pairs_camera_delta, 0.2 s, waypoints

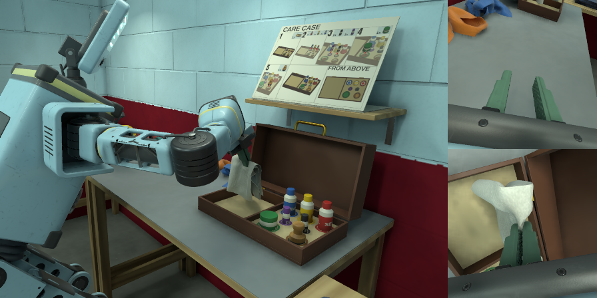R 75 42 1063, 33 77 54, 69 -59 42, 4. L -421 -22 1481, 75 51 -41, -58 21 -79, 31. Base. Camera 477, 3 -97 -25

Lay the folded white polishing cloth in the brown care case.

R: position x=+7 y=+13 z=-4 rotation rx=+0.2 ry=-1.1 rz=-1.9 grip=-1 | L: position x=+0 y=+0 z=+0
